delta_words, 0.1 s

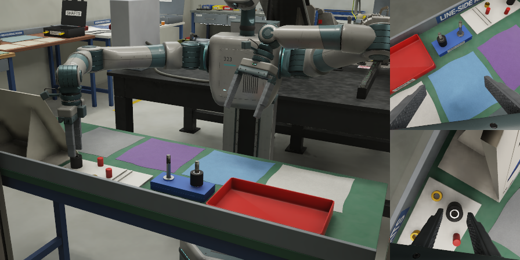R -405 573 1374, -1 100 0, 9 0 100, 52. L 164 419 1375, -35 89 -29, -63 0 77, 128. Base. Camera 645, 1 34 94, 100 -1 0

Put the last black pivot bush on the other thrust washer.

R down 4 near 1 L right 0 B500500500
